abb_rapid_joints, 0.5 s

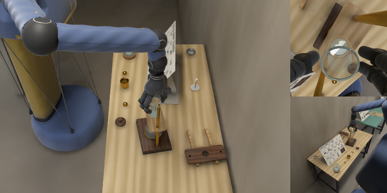R joints 116 51 -129 99 -70 12 -97, 763 -447 259, -1 0 -100, -62 -78 1, 66, tips 0 -45 176, 15 43 178, -15 43 178. Torso joints 731. Base. Camera 927 -1400 1421, -14 64 -75, 97 22 1
MoveAbsJ [116.0,51.5,-129.4,99.5,-69.8,12.5,-96.8], vmax, fine, tool0;
g_MoveTo 65.8;
Set_thumb [0.0,-44.9,176.3];
Set_index [15.2,43.3,178.0];
Set_middle [-15.2,43.5,178.2];
Set_torso [731.3];
Set_base [0.0,0.0,0.0];

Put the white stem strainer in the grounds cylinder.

MoveAbsJ [118.4,52.3,-128.2,100.8,-71.6,12.3,-95.8], vmax, fine, tool0;
g_MoveTo 66.8;
Set_thumb [0.0,-45.3,176.3];
Set_index [15.2,43.7,178.0];
Set_middle [-15.2,43.4,178.2];
Set_base [0.0,-0.1,0.0];
